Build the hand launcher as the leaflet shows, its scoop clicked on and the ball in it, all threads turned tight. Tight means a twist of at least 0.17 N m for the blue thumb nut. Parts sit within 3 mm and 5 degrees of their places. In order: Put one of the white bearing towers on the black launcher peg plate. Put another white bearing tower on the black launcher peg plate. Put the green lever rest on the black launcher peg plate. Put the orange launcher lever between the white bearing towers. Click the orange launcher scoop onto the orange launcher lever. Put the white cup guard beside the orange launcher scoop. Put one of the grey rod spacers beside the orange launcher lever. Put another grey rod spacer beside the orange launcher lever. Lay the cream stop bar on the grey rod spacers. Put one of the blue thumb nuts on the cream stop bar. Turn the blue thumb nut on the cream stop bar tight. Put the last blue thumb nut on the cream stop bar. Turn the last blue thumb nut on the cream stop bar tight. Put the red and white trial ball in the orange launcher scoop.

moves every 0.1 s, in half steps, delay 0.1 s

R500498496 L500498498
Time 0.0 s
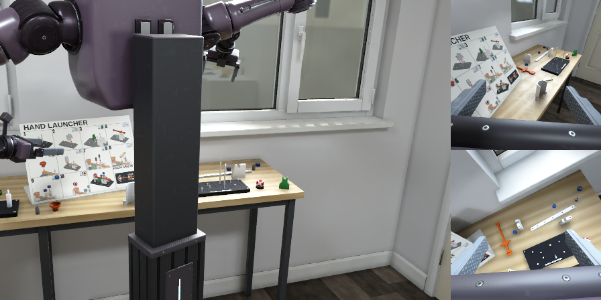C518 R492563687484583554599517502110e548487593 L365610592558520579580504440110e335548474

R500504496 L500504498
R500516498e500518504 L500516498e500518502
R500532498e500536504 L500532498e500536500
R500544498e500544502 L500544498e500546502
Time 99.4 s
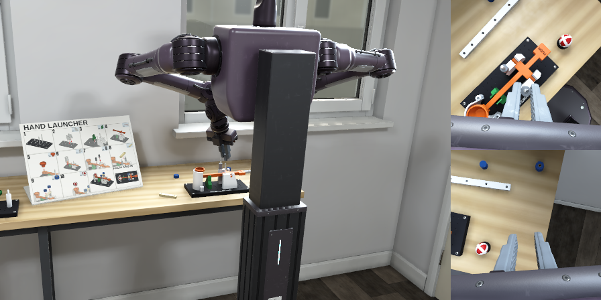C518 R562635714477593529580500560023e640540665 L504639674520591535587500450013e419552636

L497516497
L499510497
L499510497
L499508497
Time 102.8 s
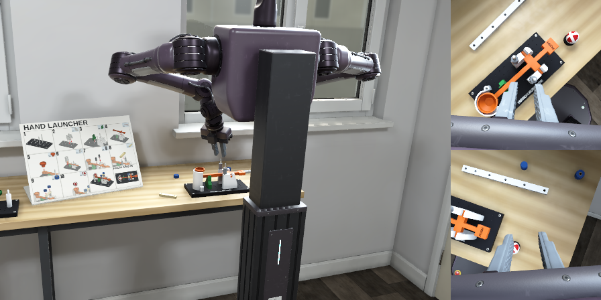C518 R542634703474593526571500570034e631544677 L499636672518591536589500454023e414551631

R409500446500482500500e420520557 L403498461497478501500
R411504447502484501500e416524551 L401500461497478501500
R411506447500484500500 L403500461497478501500
R412508448500484500500 L403500461497478501500
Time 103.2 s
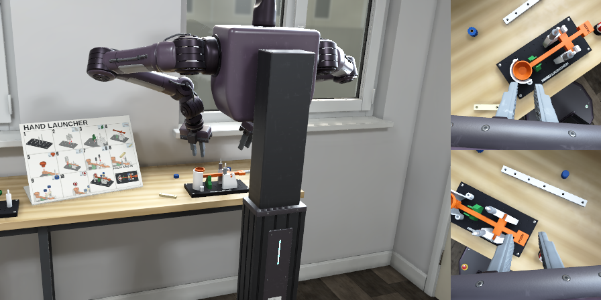C518 R519634690470593522560500580034e614550689 L475635663512593536596499470023e402546612

R412510448499484502500 L403500461497478501500
R412512448501484503500 L405500462498478499500
R412512448501484503500 L405500462498478499500
R414512448501484503500 L403500461497478501500
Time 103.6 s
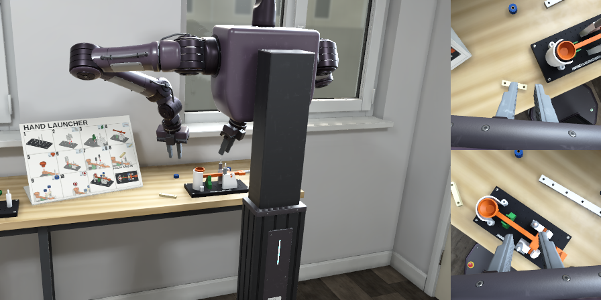C518 R501636680468593519551501586034e592556695 L456635655506593536599499485023e397541586

R414512450501484503500 L405500462499478502500
R414516450501484503500 L407500463499478502500
R416520451501484503500 L405500462499478502500
R419526452501486503500 L405498464499478502500
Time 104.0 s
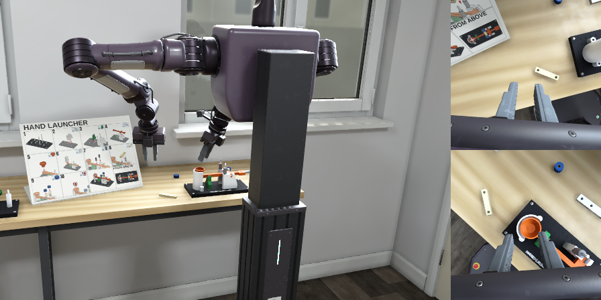C518 R479641667464592515538500592034e571562694 L432635646499594535600499505023e400536563

R423536454501486503500 L405498462499478502500e526490439
R426548459501488503500e427518468 L407500463502478501500e528494446
R434558466501490503500 L407500463502478501500e522494457
R448566473499492502500 L405498462501478503500e520492467
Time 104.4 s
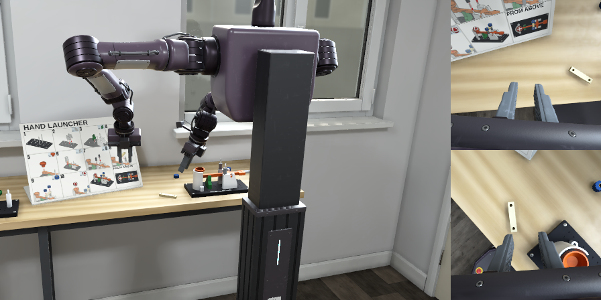C518 R463649658462592512530500595034e553567688 L413635638493593535598500519023e407533549

R466564483499496502500 L409498463501478503500e516496474
R480548491 L414498467502480501500e510500482
R493530495 L428498470502484501500
R500514500 L448496479502488501500
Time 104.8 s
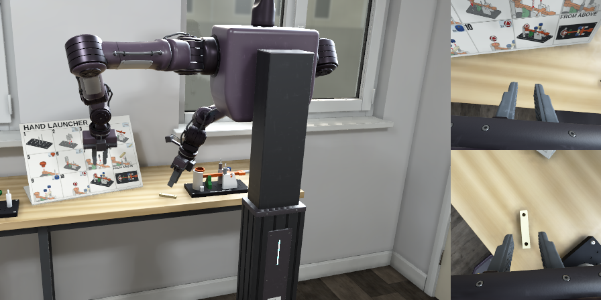C518 R453663653461592511526500596034e544572680 L389636629487593535593500537023e411532542

L471498487501492503500
L487498493499496502500
hold
hold
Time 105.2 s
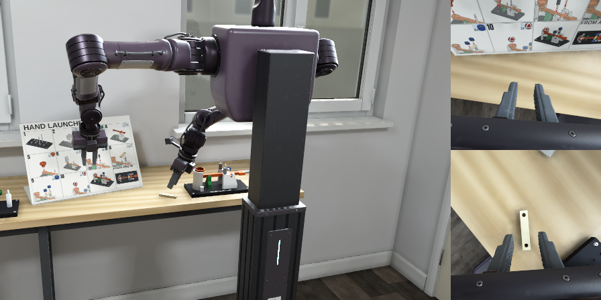C518 R453664653461592510526500596034e544572680 L383635627484593534591500541023e412531541

hold
hold
L504498499
L506498500
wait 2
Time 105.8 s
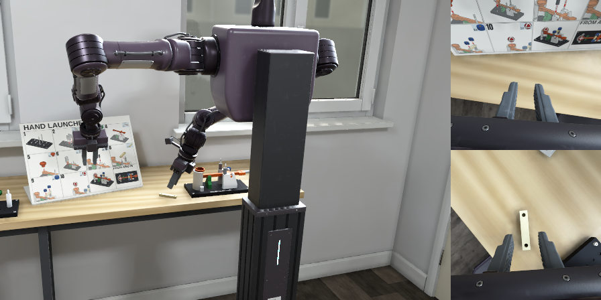C518 R453664653461592510526500596034e544572680 L384635627484593534591500541023e412531541

R499512497
R494526498
R492534499
R489536500
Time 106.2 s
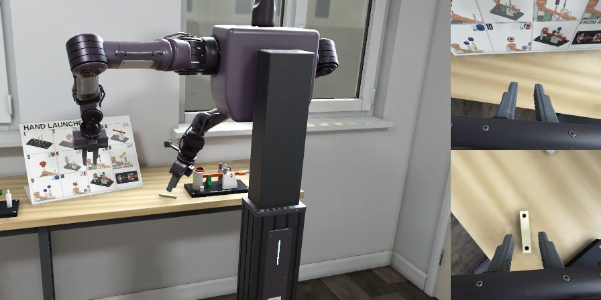C518 R452668653461592511527500596034e543573678 L384635627484593534591500541023e412531541

R489528500
R493518502
R500508500
R503502499
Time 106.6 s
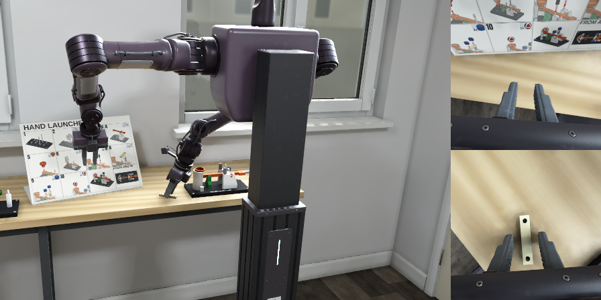C518 R450674654461592510526500596034e540576675 L384636627484593534591500541023e412531541

hold
R502498501502500501466
hold
hold
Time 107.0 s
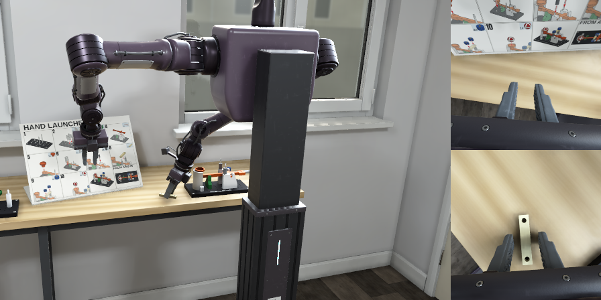C518 R450674654461591511526500596034e540576674 L384635627484593534591500541023e412531541

hold
hold
hold
hold
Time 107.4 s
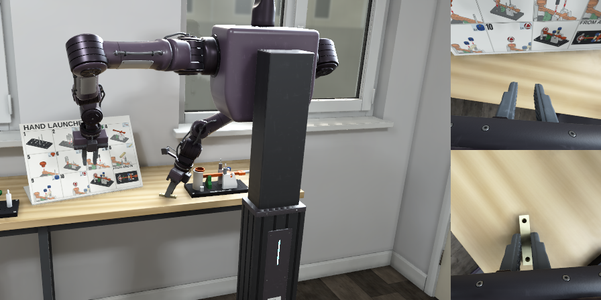C518 R450674654461591511526499596013e540576674 L384635627484593534591500541023e412531541

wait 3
R510480497
R517458495
R530438498498504499500
R545424499498512499500
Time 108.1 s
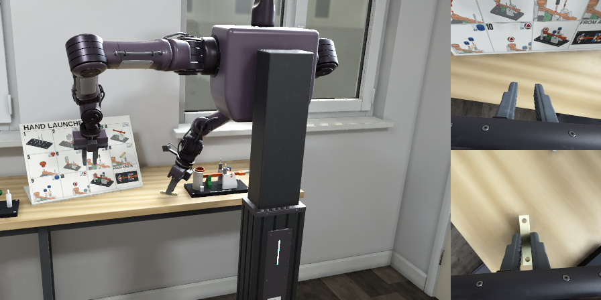C518 R451670653461591511526500596012e542574677 L384636627484593534591500541023e412531541

R559424506499522497500
R569430514498530495500
R576434520498534495500
R578440526499538496500 L503498499
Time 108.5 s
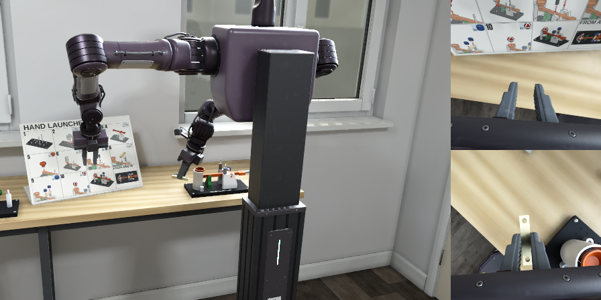C518 R463653655464592515541501591012e552572684 L384635627484593534591500541023e412531541

R581452535499544496500e530498511
R584464545499548496500e520474520
R585474554503550497500e515450531
R583484559504552499500e513436534
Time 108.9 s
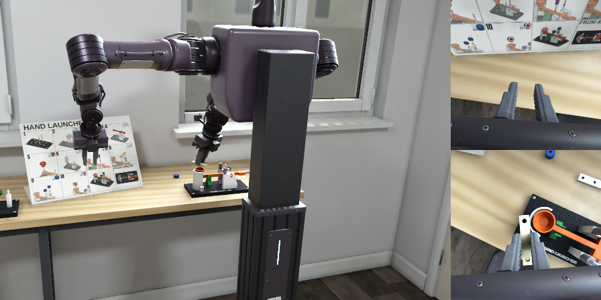C518 R481642663472593524568501574012e561569689 L384635627484593534591500541023e412531541

R579494560504550501500e515438529
R569500556504546501500e517446525
R552502544504534501500e507456515
R534500529502522501500e499466508
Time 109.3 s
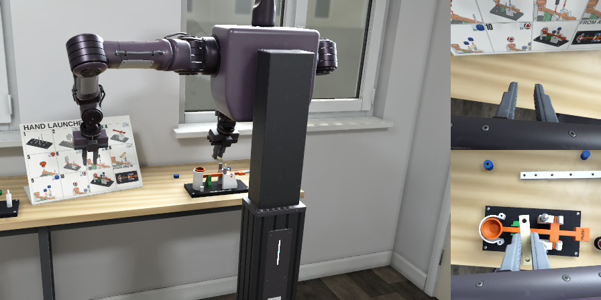C518 R497640676483592535590500544012e565556695 L384635627484593534591500541023e412531541

R517500512e499482504
R506500502500502500500
hold
hold
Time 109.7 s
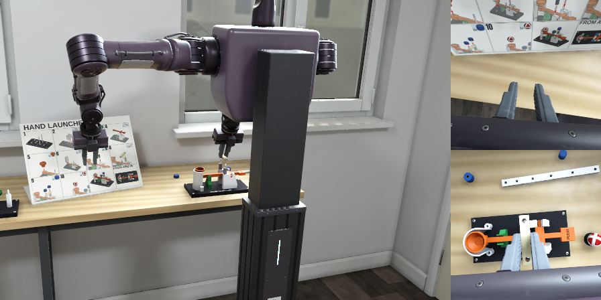C518 R501640680486592538594500535012e566552697 L384635627484593534591500541023e412531541

R503508497502502501500e488498498
R504518495e482498496
R503518497500502500500e486496497
R503514499e490494499
